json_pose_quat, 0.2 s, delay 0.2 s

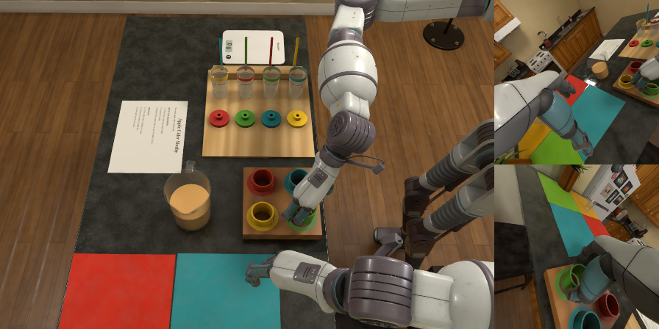R 565 360 91, 7 -5 -100, 62 78 0, 53, tips 23 20 153, 30 93 154, 6 93 155. L 598 638 297, -1 -1 -100, -95 32 0, 119, tips 21 14 152, 30 -130 154, 6 -130 154. Base. Camera 660 901 1125, 6 -54 -84, -99 -12 1
{"right": {"position": [0.565, 0.360, 0.091], "rotation": [0.043, 0.328, 0.943, -0.014], "gripper": 0.053, "thumb": [0.023, 0.020, 0.153], "index": [0.030, 0.093, 0.154], "middle": [0.006, 0.093, 0.155]}, "left": {"position": [0.598, 0.638, 0.297], "rotation": [0.004, 0.585, -0.811, 0.001], "gripper": 0.119, "thumb": [0.021, 0.014, 0.152], "index": [0.030, -0.130, 0.154], "middle": [0.006, -0.130, 0.154]}, "base": [0.000, 0.000, 0.000]}

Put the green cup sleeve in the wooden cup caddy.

{"right": {"position": [0.565, 0.360, 0.087], "rotation": [0.043, 0.328, 0.944, -0.012], "gripper": 0.038, "thumb": [0.023, 0.032, 0.151], "index": [0.030, 0.087, 0.153], "middle": [0.006, 0.089, 0.154]}, "left": {"position": [0.598, 0.639, 0.296]}}
